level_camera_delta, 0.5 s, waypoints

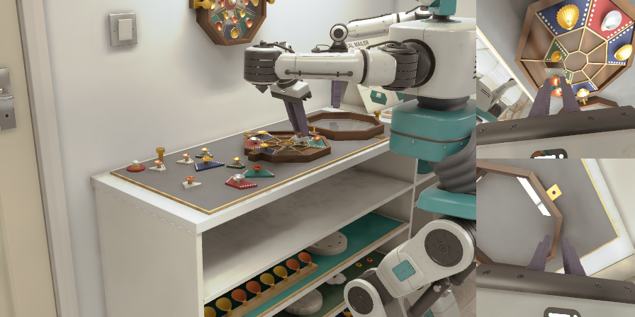R 356 476 2025, 0 100 0, -6 0 100, 27. L 189 471 1645, 29 93 21, -59 0 81, 21. Base. Camera 550, 0 32 95, 100 1 0

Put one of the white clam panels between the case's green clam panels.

R500500500 L499512500500501500494 B500500500
